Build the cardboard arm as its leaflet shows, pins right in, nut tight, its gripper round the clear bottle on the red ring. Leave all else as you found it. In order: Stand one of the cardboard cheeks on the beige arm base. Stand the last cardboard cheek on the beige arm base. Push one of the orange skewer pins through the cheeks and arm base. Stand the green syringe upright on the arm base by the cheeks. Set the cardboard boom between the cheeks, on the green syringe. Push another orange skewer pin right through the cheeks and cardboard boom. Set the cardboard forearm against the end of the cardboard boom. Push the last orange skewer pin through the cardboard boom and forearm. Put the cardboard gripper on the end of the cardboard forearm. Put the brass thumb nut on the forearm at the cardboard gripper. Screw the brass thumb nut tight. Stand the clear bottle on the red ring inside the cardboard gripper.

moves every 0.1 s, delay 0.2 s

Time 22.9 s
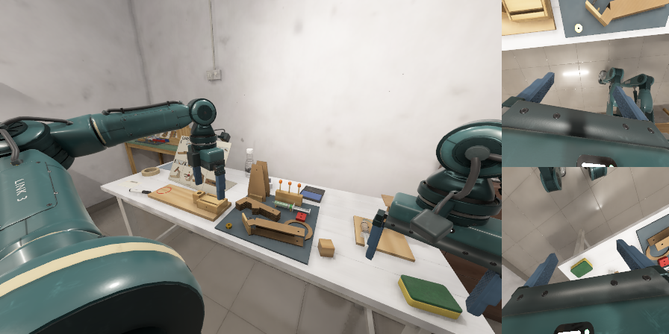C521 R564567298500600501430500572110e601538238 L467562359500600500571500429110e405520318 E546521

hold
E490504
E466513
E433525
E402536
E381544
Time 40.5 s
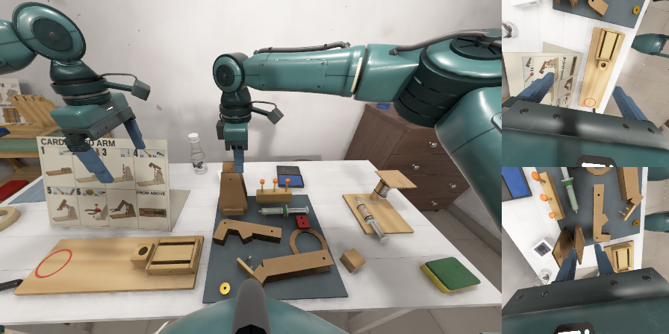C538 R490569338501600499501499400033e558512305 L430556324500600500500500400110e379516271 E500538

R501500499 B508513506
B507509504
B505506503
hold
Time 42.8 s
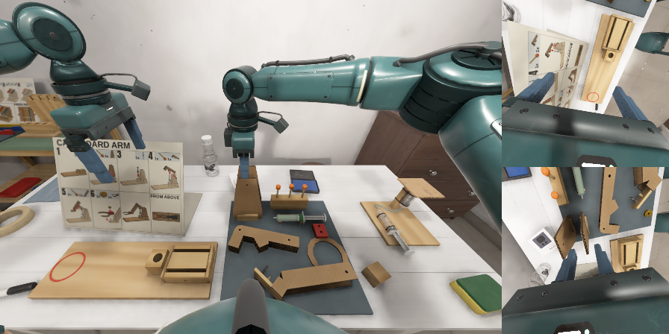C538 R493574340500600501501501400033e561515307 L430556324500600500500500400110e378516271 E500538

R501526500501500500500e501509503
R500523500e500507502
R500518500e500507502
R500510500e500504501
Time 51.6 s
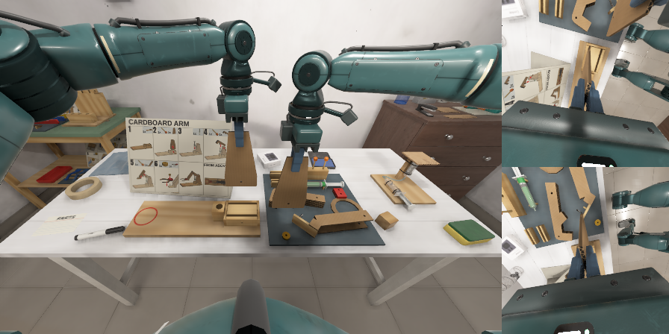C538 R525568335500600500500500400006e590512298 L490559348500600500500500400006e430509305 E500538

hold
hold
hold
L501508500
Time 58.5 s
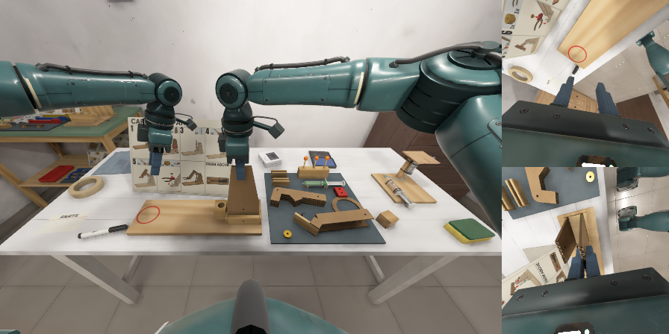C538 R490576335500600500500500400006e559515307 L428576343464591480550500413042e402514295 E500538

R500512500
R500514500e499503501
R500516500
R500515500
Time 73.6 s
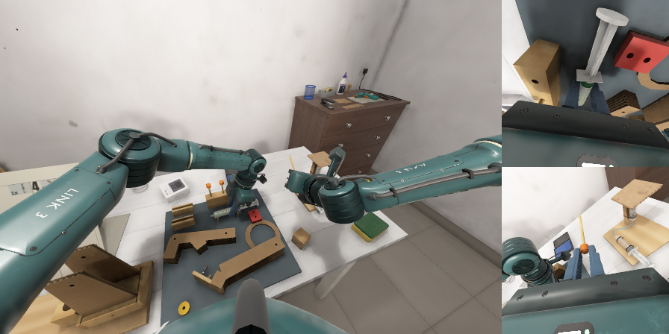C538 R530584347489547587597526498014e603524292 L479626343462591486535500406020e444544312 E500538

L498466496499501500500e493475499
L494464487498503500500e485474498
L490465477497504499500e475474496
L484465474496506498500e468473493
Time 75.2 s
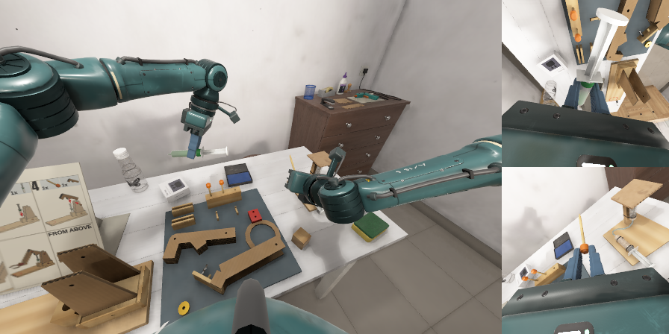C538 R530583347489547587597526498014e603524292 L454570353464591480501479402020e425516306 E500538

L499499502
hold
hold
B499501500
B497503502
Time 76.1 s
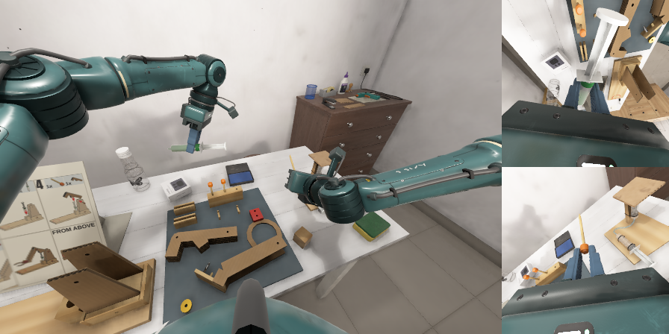C538 R530584347488548587596526498014e603524292 L453568356464591480500479402020e428517306 E500538

B468525521
B464528524
B461530526
B457532528
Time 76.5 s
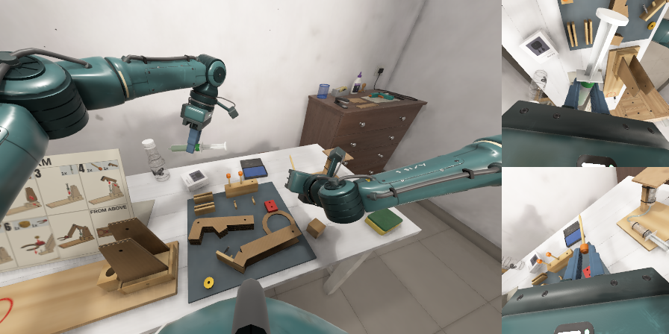C538 R530584347489547587596526498014e603524292 L453568356464591480500479402020e428517306 E500538

B454534530
B454534530
B454535531
B454535530
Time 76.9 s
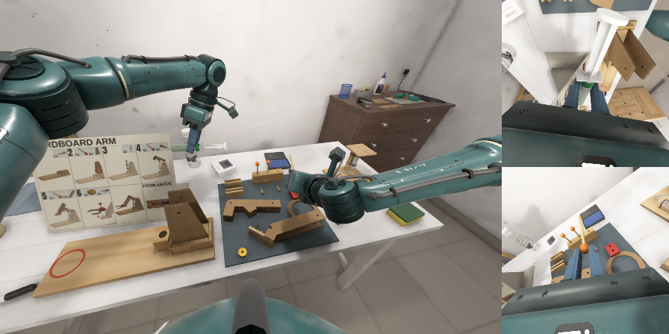C538 R530583347489547587597526498014e603524292 L454568356464591480500479402020e428517306 E500538

B455534529
B457532528
B460530527
B465526523
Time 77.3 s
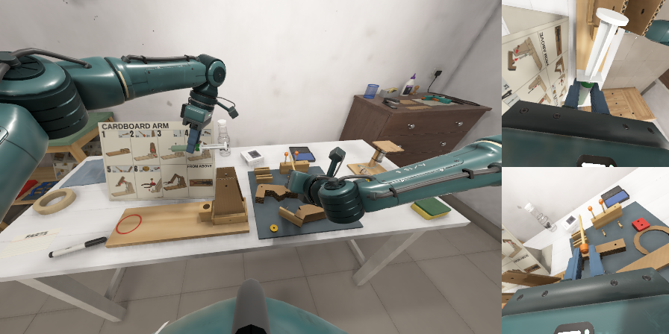C538 R530583347489547587597526498014e603524292 L454568356464591481500479402020e428517306 E500538

B469523521
B475520517
B480516513
B486511509
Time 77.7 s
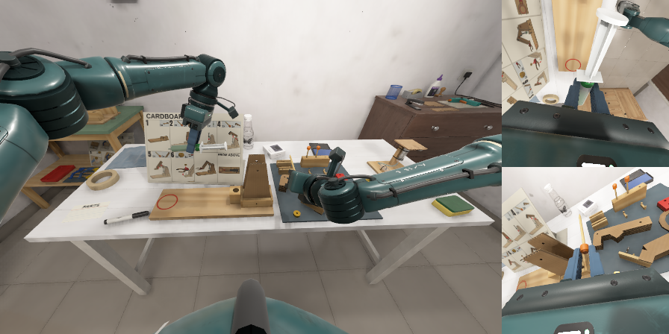C538 R530583347489547587597526498014e603524292 L454568356464591481500479402020e428517307 E500538

B492506506
hold
hold
hold
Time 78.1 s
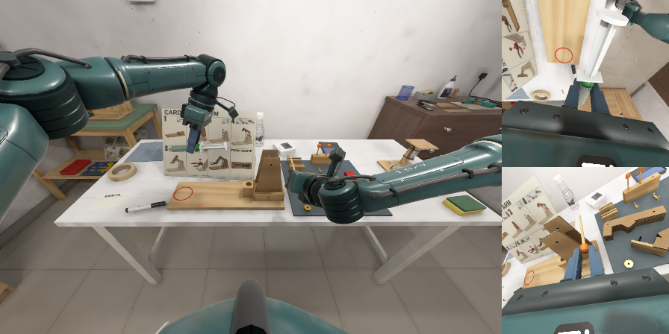C538 R530583347489547587597526498014e603524292 L454568356464591481500479402020e428517307 E500538

hold
hold
R507504498e509509495 L503508500
R515508495e519518488 L507518500
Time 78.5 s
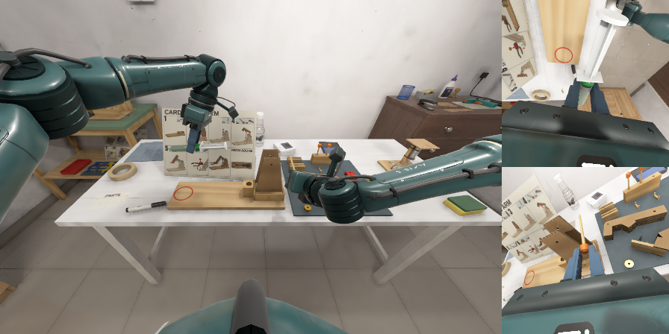C538 R530583347489547587597526498014e603524292 L454568356464591480500479402020e428517306 E500538

R525514491e527522479 L512529501
R530519488e532528471 L515538501
R526528482e528534472 L517545501
R517536477 L519550501
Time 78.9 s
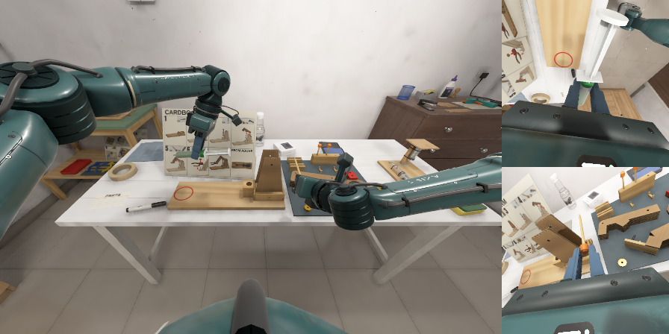C538 R537587345489547587597526498014e611531287 L456576356464591480500479402020e430520308 E500538

R500539476 L519550501
R485540476500499500500e489539511 L519551502
R472535478e478543520 L518549502
R464530481 L516546501
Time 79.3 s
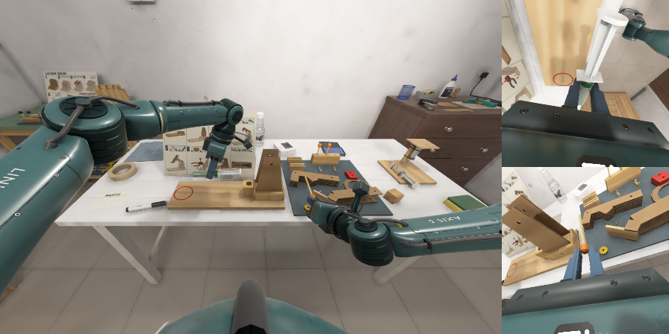C538 R543601336489547587597526498014e617544280 L464597356464591480500479402020e436532311 E500538

R457525484 L510540500501499500500
R455520487 L503533500
R458515491 L501522500
R464513495e461520516 L500515499e504506499
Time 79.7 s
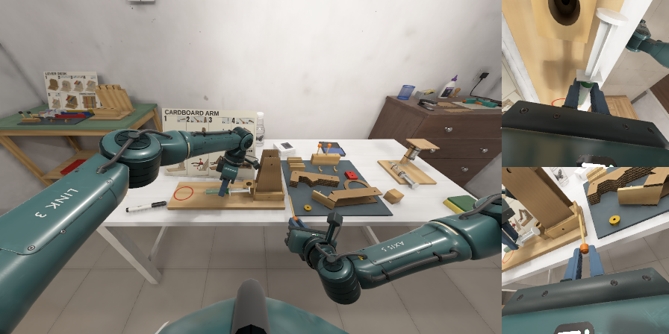C538 R528615327488547587597526499014e604562291 L471617357464591480500479402020e445545311 E500538

R477508503 L500512498
R491503510 L500511498
R498501509 L500512498
hold
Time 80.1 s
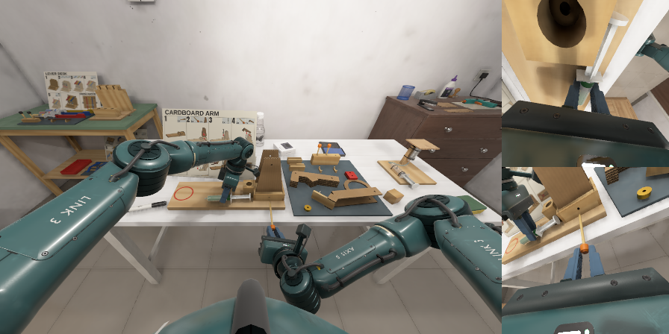C538 R513621326489547587597526498014e588571299 L471624357464591481501480402020e447549311 E500538

R500501502
hold
hold
hold
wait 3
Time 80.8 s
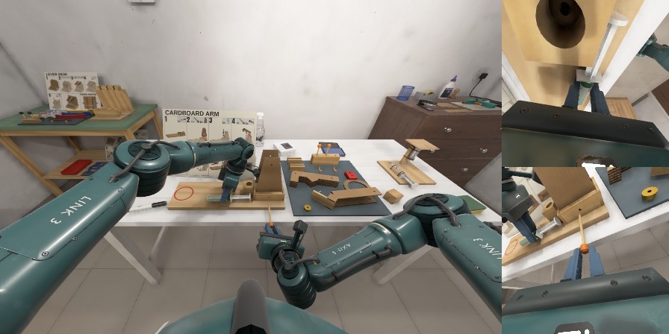C538 R513621328488547587596526499014e588571299 L471624357463591482501481402020e447549312 E500538

R500501502
R501501503
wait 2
R499501501
R500501502
R502501506
R503501510
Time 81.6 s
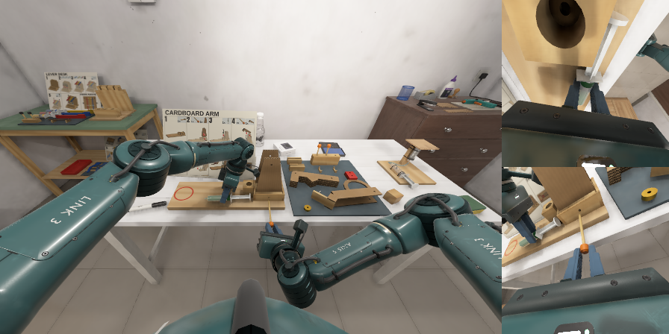C538 R513621329488547587596526499014e588570299 L471624357463591482501481402020e447549312 E500538

R502501512
R501501512
R500501512
R500501513
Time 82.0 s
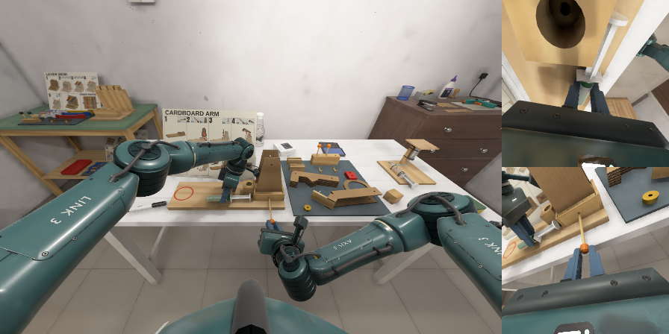C538 R514621332488547587596526499014e589569299 L471624357463591482501481402020e447549312 E500538

R500501518
R500501522
R500501523
R500501522
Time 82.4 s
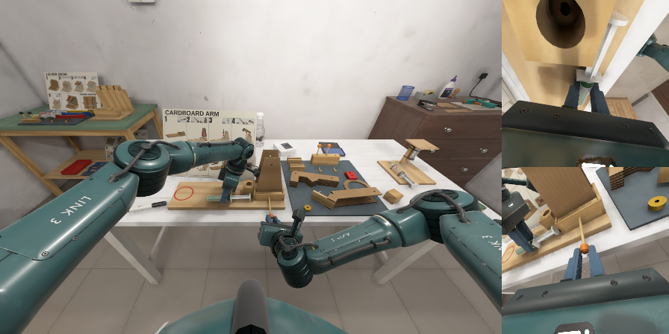C538 R514621338488547587596526499014e589568300 L471624357464591482501481402020e447549312 E500538

R500501520e499494503
R499501522500500501500e498493504
R499501526
R498501523
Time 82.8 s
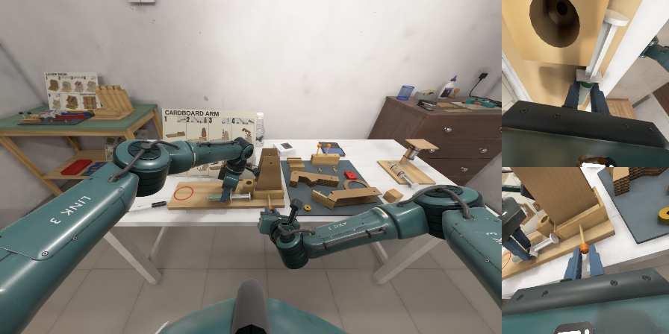C538 R514621345488548587597526499014e589565300 L471624359464592484501483401020e447549312 E500538

R498501523
R498501521 L504512490
R497502515
hold
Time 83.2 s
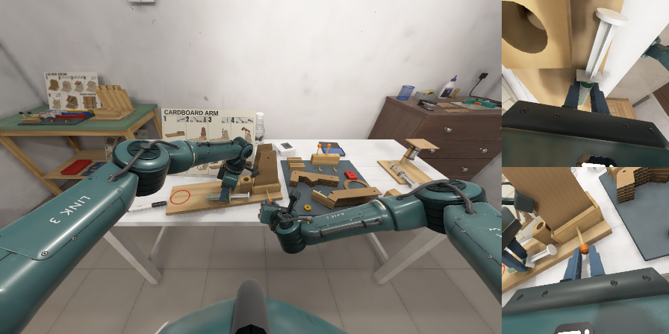C538 R514621353488548587597526499015e589563301 L470624359463591484502484401020e447549312 E500538

hold
R496502505
hold
hold
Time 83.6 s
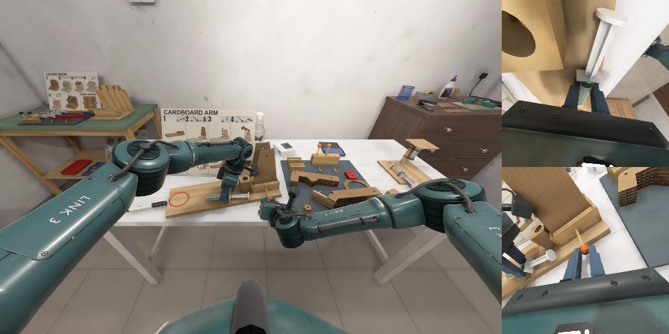C538 R515621356488547587596526499015e589563302 L470624359463591484502484401020e447549312 E500538

R497502504
R498501502
R499500500500500500500
R500500499500500500514
R500501499500500500511
R500501499
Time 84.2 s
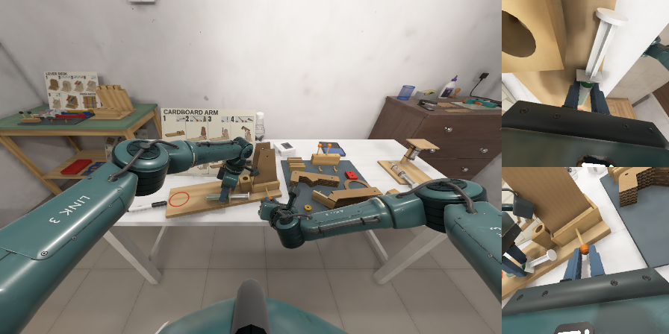C538 R515620355488547587597526500016e589563301 L470624358463591484502483401020e447549312 E500538

hold
hold
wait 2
R500501501500498500500
R501501501500495500500
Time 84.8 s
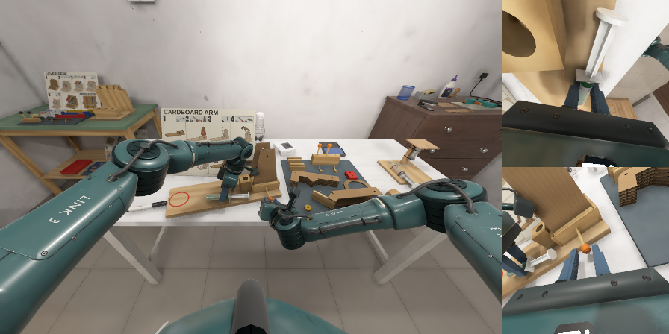C538 R515620355488547587597526500026e589563301 L470624358463591484502483401020e447549312 E500538

R501501501499492500500
R500502501499489500500
R500502501500488500500
R500502501500489501500
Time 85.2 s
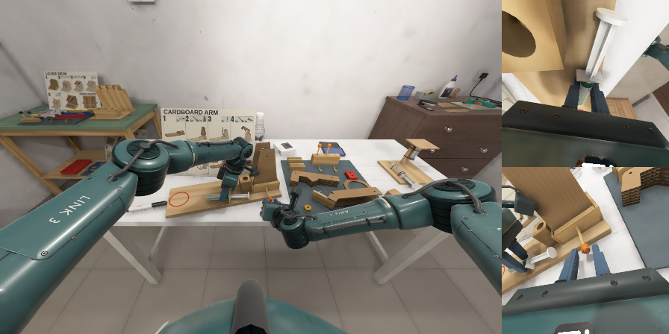C538 R515620355482547586596526506026e592561300 L470624358463591484502483401020e447549312 E500538

R500501501500492501500
R501501501500495500500
R500501501500497500500
R501501501
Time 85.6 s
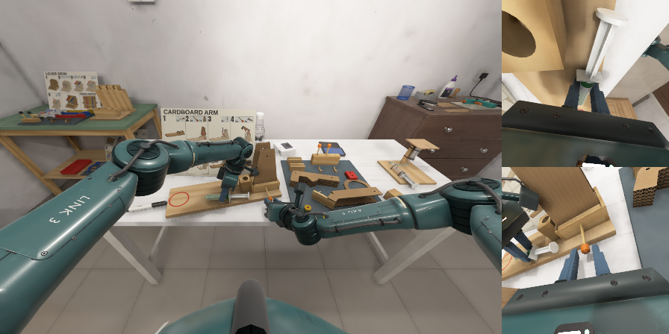C538 R515621355468547582594526521026e597559298 L470624358463591484502483401020e447549312 E500538

hold
R500501500499500500474
hold
R500501501500500500500
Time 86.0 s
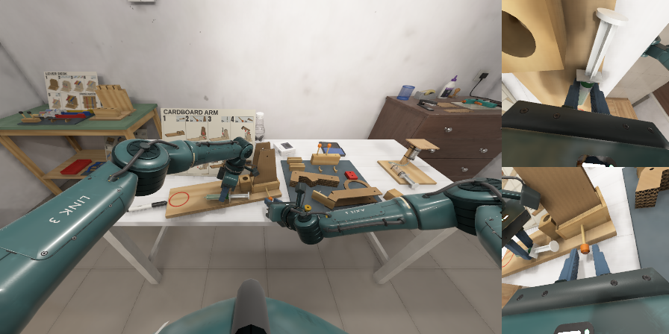C538 R515621355466547582593526524026e598559297 L470624358463591484502483401020e447549312 E500538

hold
hold
hold
hold
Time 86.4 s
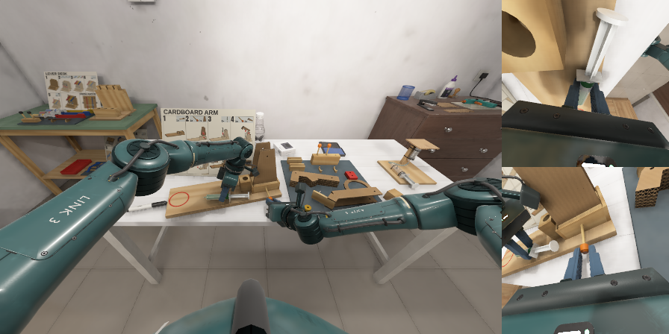C538 R515621355466547581593526524014e598559297 L470624358463591484502483401020e447549312 E500538

hold
R499501504
R498500507
R497500512
R496500516
R496502513e494496505
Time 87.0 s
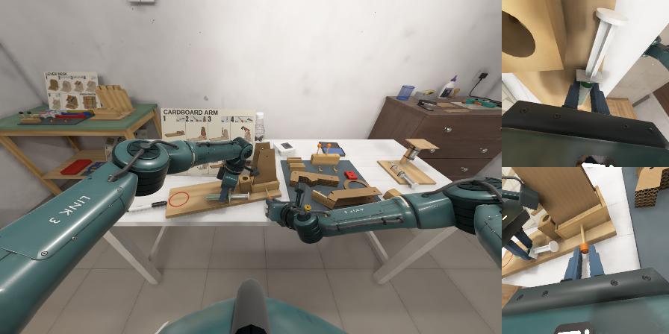C538 R515621356466547581594526523014e597559298 L470624359462591484502484401020e447549312 E500538

R497501512e493497505
R496501513e494499504
R497500512e494499504
R497500512
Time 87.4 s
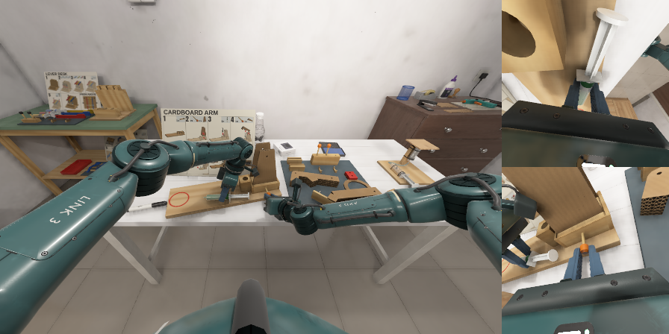C538 R513621362466547581594526524014e595558299 L470624358463591484502483401020e447549312 E500538

R497501512
R497501511
R497501509
R498501506
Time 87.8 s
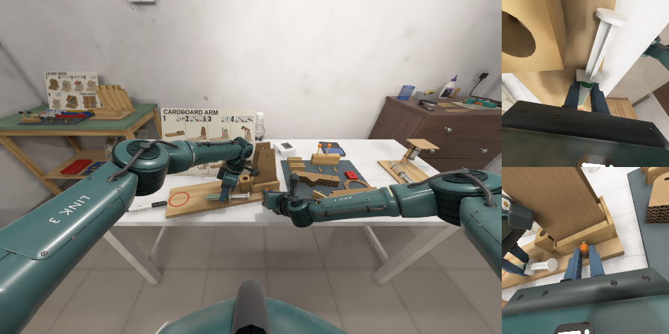C538 R512621367466547581593526524014e593557301 L470624358463591484502483401020e447549312 E500538

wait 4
R499501501
R500501500500500500514
R500501500500500500513
R500501500
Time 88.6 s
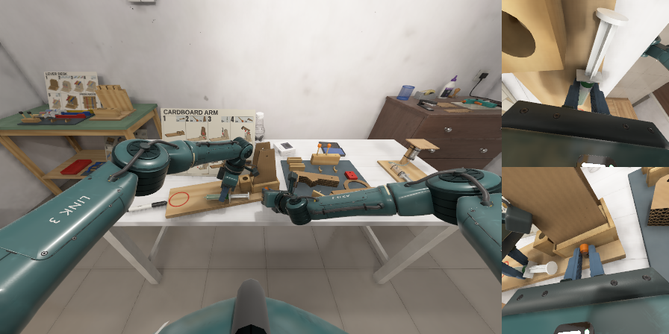C538 R512621368466547581594526524014e591557302 L470624358462591484502483401020e447549312 E500538

hold
R501501499 L505510492
R503500493 L505503492
R505498485 L505493492
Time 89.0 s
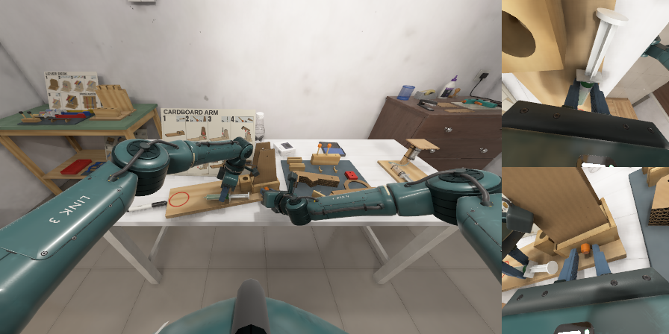C538 R512621368466547581594526524027e591557301 L470624358463591484502483401020e447549312 E500538

R507494478498503503500 L503477495500499497500
R508489476496507506505e508499494 L503464493503496494500e474469501
R508487483492512510500 L507469486508492489500
R508487494490516514500 L511479480512487485500
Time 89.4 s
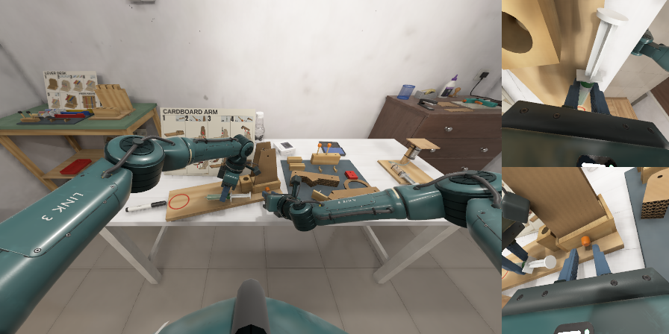C538 R514619361467548581594528522027e595557299 L472619355465592482501481402020e443545311 E500538

R507487500489517515500 L513486481514485482500
R507488501489518515500 L513488487514485481500
R507487501489518515500 L512489494514485481500
R507488500489518516505 L512489500514485481500
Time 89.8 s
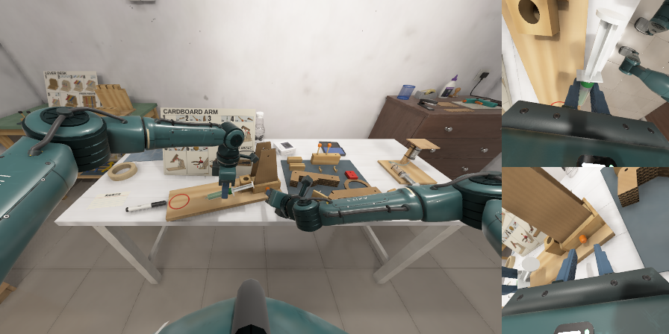C538 R517613357475554581588547496032e599555297 L476609348488599494515496401020e424533309 E500538

R507487500490518516500 L512489504514485482500
R507487500489518515500 L512488507514485482500
R506487500489518515500 L512487510515485482500
R505488500490517514500e502494500 L510487513514485482500e482500491
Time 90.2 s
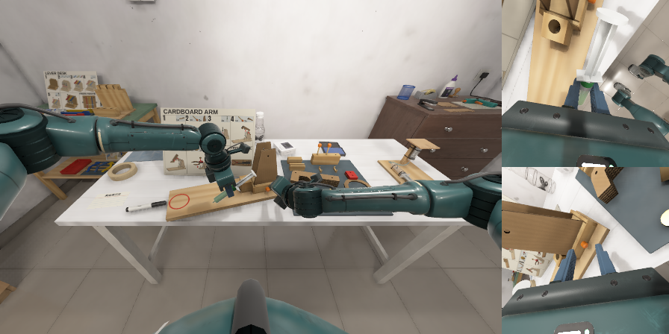C538 R520607357482561577569563465037e600555296 L481604347515598516538509408020e409531304 E500538

R505490500491515513500 L510487515514485482500
R505490500492513512500 L509487518515485482500
R503493500494509508500 L509487521515485482500
R502495500496506505500 L508486525515485482500
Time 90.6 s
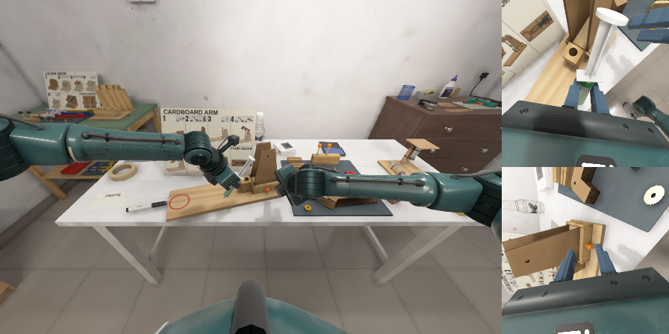C538 R523602357487570570542568440037e601553296 L486598353534584542561514422020e401532300 E500538

R501498500498503503500 L507485532515485482500
L507485537514485482500
L506489537513487484500
L503493534512489486500
